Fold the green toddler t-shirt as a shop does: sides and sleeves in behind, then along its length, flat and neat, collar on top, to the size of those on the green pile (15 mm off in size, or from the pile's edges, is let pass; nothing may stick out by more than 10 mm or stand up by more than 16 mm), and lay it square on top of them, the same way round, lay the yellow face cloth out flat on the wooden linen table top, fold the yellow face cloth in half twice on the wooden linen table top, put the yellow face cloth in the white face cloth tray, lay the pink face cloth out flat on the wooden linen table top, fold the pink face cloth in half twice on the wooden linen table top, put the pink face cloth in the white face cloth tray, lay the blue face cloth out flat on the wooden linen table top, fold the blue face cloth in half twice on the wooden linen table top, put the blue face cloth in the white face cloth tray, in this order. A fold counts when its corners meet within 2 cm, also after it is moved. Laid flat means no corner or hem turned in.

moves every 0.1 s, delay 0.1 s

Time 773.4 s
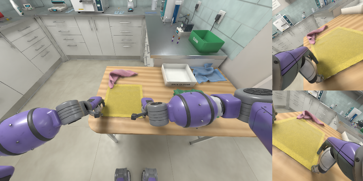C551 R505621309491600499498500600028t515517625i515576626m506544575r490540567e584559284 L444621312508600500500500400027t515482624i515424625m506456574r490460566e379565242 E500552

R500501500 L500501500
R500503500 L500502500
R499504500 L500503500
R499504500 L501503500
R500504500 L501503500
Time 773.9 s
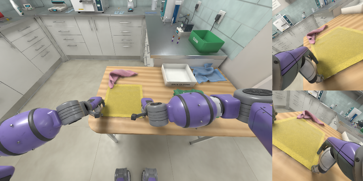C551 R504622310491600500498500600028t515517625i515576625m506544575r490540567e584560284 L444622312508600501500501400027t515482624i515424625m506456574r490460566e380565242 E500552

L500503500
Lt501501501
Rt501501500
hold
Ri500499500 Lt501499500i500501500
Rt501506499i501495499m500500499r500500499 Lt501495499i500504500m500500499
Rt501510499i501491499m500500497r500500497 Lt501490498i501509499m500500497r500500497
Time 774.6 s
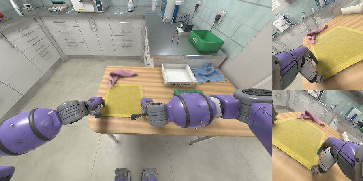C551 R504622310491600500498500600028t515517625i515576625m506544575r490540566e584560284 L444622312508600500500500400027t515482625i515425625m506456574r490460566e380565242 E500552

R500503500t501513498i501488498 Lt501487498i501512498
Rt501513498i501488498m500500497r500500497 Lt501487498i501512498m500500497r500500497
R500503500i501491498m500500497r500500497 L501502500m500500497r500500497
Rt500503500i500497500m500500497r500500497 L501502501t500497500i500502500m500500497
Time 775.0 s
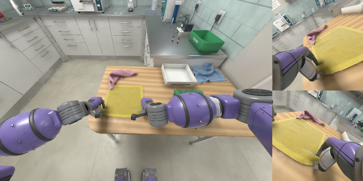C551 R504622310491600500498500600006t516532622i516562623m507544570r490540562e584560284 L444622312508600501500501400006t516468622i516437623m506456570r490460562e380566242 E500552

R501503500t499499501i499501501m500500497r500500497 Lt499501501i499499501m500500497r500500497
Rt499497501m500500497r500500497 L500502500t499503501i499498501m500500497
R501503500500500499500i499502501r500501499 L500503500t499503501i499497501r500499499
R501504500 Lm500499500
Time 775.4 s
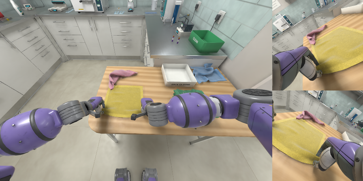C551 R504622310491600500498500600005t516532623i516562623m507544567r490540559e584560284 L445622312508600501500501400006t516468623i516438624m506456567r490460559e380566242 E500552

Rt499496501i499504501m500500502r500501502 Lt499504501i499496501m500500502r500499502
Rt499493502i499507502m500498504r500500505 Lt499507502i499493502m500500505r500501505
Rt499491502i499509502m500500507r500499506 Lt499509502i499492502m500500504r500501506
R501504500t499491502i499509502 Lt499510501i499492501m500499504r500501505
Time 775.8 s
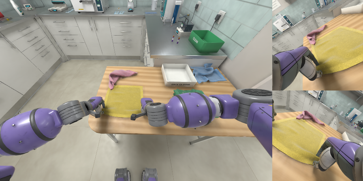C551 R504622310492600500498500600008t516530624i515564624m507542570r490541564e583560284 L445622312508600501500501400010t515470624i515435625m507456570r490460564e380566242 E500552

R501504500t499491501i500509501 Lt499510501i499492501m500500502
Rt499491501i500508501 L500503500t500509501m500500502
R501504499t499491501i500507501 Lt500508501i500494501m500500502
Rt499494501i499504501 Lt500502501i500497501
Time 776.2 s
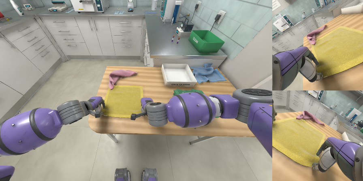C551 R504622310492600500498500600017t515524624i516570625m507544574r490540566e583560284 L445622312508600501500501400019t515477624i515430625m507456573r490460566e380566242 E500552

R501504500t499499500i499502500 Lt500495500i500504500r500500499
Rt500507499i500495499r500500499 L500503500t501489498i501510498m500500497r500500497
R501503500t501512498i501491498m500500497r500500497 L500503500t501484497i502514497
Rt501517496i501486497 Lm500500497r500500497
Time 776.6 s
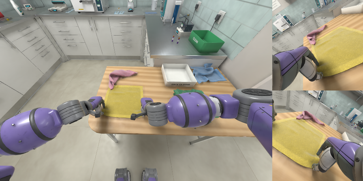C551 R504622310492600500498500600017t515524624i515569625m507544574r490540565e583560284 L444622312508600501500501400011t516471623i516435624m507456572r490460564e380566242 E500552

R501503500t501515496i502487497m500500497r500500497 Lm500500497r500500497
R501503501t500510498i501491498m500500497r500500497 Lt500499500i500501500m500500497r500500497
Rt500503500i500497500m500500497 L500502500t499502501i499499501m500500497r500500497
R500502500t500499501i500501501m500500497r500500497 Lt499503501i499498501m500500497
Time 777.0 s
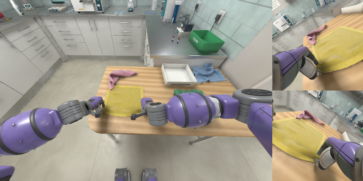C551 R504622310492600500498500600000t516538622i517558623m507544569r490540561e584560284 L444622312508600501500501400000t516464622i517441623m507456568r490460560e380566242 E500552

R500503500t499498501i499502501m500500497 L500503500t499503501r500499499
Rt499497501i499503501m500500497r500501498 Li499497501m500500501r499499500
Rt499497502m500500499 Lt499503501r500499502
Rt499496502i499504502m499500501r500501501 Lt499504501i499496501
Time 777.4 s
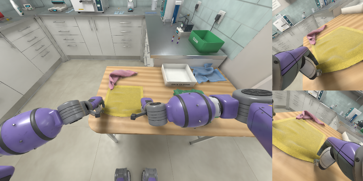C551 R504622310492600500498500600000t516538622i516558623m507544565r490541558e583560284 L445622313508600501500501400001t516464623i516441624m507456567r490459560e380566242 E500552

Rt499495502i499505502m499500502r500500503 Lt499505501m499500502r500500503
Rt499492502i499506502m500498504r500499505 Lt499506502i499495502m499499503r500501504
Rt499491501i499507501m500500507r500499506 Lt499507502i499494502m500499504r500501505
Rt499491501i499507501r500499505 Lm500500502
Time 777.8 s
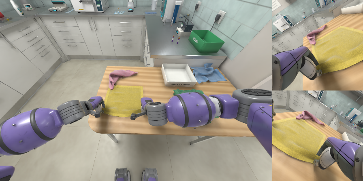C551 R504622310492600500498500600002t515535623i516561624m507542570r490540563e583560284 L445622313508600501500501400005t515467624i516439625m506455570r490460565e380566242 E500552

Rt500491501i499507501 L500504500t500507501i499494501m500500502
R501503500t500492502i499506502m500501502 L500503500t500507501i499493501m500500502
Rt500492502i499506502m500500501 Lt500507501i499493501m500500502
Rt500497501i500502501 Lt500504501i499496501
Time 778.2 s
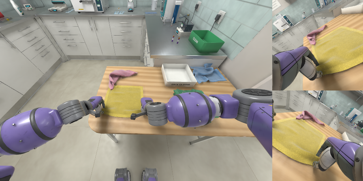C551 R504622311492600500498500600011t515528624i515565625m506544574r490540566e583560284 L445622313508600501500501400011t515471624i515435625m506456573r490460566e380566242 E500552

Rt500505499i500497499 Lt500501500m500501501
Rt500510498i501492498m500500497r500500498 L500503500t500495499i500504499m500501500r500500499
Rt500512497i501491497r500500497 Lt501490498i501509498m500500497r500500497
Rt500510498i501492498m500500497 Lt501487497i502512497m500500497
Rt501511497i502491497m500500497r500500497 Lt501486496i502513496m500500497r500500497
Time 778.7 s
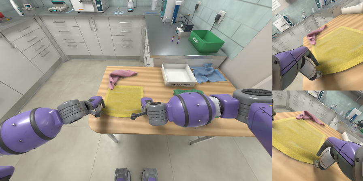C551 R504622310492600500498500600001t516535623i516558624m506543572r490540564e583560284 L444622313508600501500501400006t515468623i515438625m506456573r490460565e380566242 E500552

R500502500t501510497i502491497m500500497r500500497 L500502500t501489496i502511496m500500497r500500497
Rt501510497i502490497m500500497r500500497 Lt501490497m500500497r500500497
R500503501i501490497m500500497r500500497 L500503501m500500497r500500497
Rt500510497m500500497r500501497 Lt500490497m500500497r500500497
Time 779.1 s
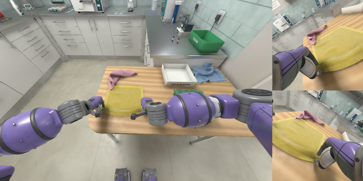C551 R504622310492600500498500600000t516539622i517557623m507544568r490540561e583560284 L444622313508600501500501400000t516462622i516443623m507456569r490460561e380566242 E500552

Rm500500497 Lm500500497
Rt500508498i501493498m500500497r500501498 Lt500491497i501509497m500500497r500499498
Rt500509497i501492497m500501498r499501498 Lt500490497i501510497m500500497r500499498
Rt501512496i502490496 L500503500m500499498
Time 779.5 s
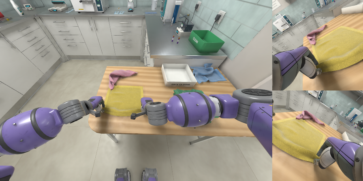C551 R504622311492600500498500600000t516538623i516556624m507544564r490541558e583560284 L444622313508600501500501400000t516461622i516444623m507456565r490459558e380566243 E500552

Ri502489496m500501499r500501499 Lt500489496i502511496r500499499
R501503501r500502499 Lt500488496
L500503501i502512496r499499499
Rt501513496 Lr499499499
R500503501i502489496
L500504501t500487495
R500503502i502488495
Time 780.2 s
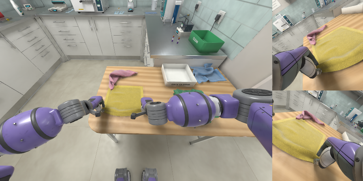C551 R504622311492600500498500600000t516539623i517556624m507545563r490544555e583560284 L445622314508600501500501400000t516462623i516445624m507455563r489457555e380566243 E500552

L500503501
hold
hold
L500503500
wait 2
R501499502499500500500 L500499501498500500500i502512495
R500495503498501500500 L500495503497500500500
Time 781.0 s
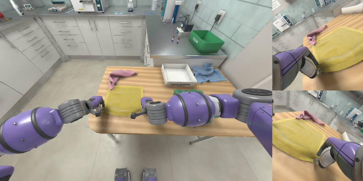C551 R504622311492600500498500600000t516539623i517556624m507545563r490544555e583560284 L445622313508600501500501400000t516462623i516445624m507455563r489457555e380566243 E500552

R500491504497501500500 L500492504496500500500
R499489505496501500500 L500490505496500500500
R500487505495501500500 L501488505495501500500
R500487506495501500500 L501487506495501500500
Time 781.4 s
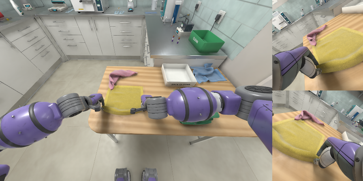C551 R504618312492600495500505600000t516539623i517556624m507545563r490544555e584558285 L445618315508600495500495400000t516462623i516445624m507455563r489457555e381565245 E500552

R500487507495502500500 L501487507494501500500
R500487508495502500500 L501487508494500499500
R499487509494501501500t501513495 L501488510493500500500
R499487511492500501500e499485507 L501487512492500500500
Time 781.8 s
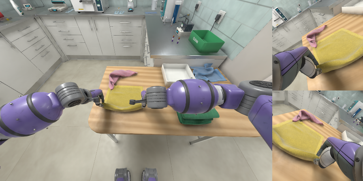C551 R504612315491599487502514599000t516539623i517556624m507545563r490544555e583553287 L445612318509599485499485401000t516462623i516445624m507455563r489457555e382565252 E500552

R500488512491500500500 L501488513491500500500
R501487515491500500500 L501487515491500500500
R501488515491500500500i502488496 L500489516491500500500
R500489516491500500500 L500489517491500500500
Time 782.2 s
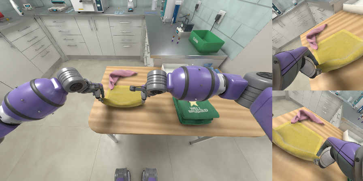C551 R504608320491597476502524597000t516539623i517556624m507545563r490544555e582549290 L445608322509596475499475403000t516462623i516445624m507455563r489457555e386565258 E500552

R500492517491500500500 L501492518491500500500
R500495517491500500500t500514495i501487495 L501495518491501500500
R501499516492500500500 L501499517492501501500
R500501516492500500500 L501501516492500501500
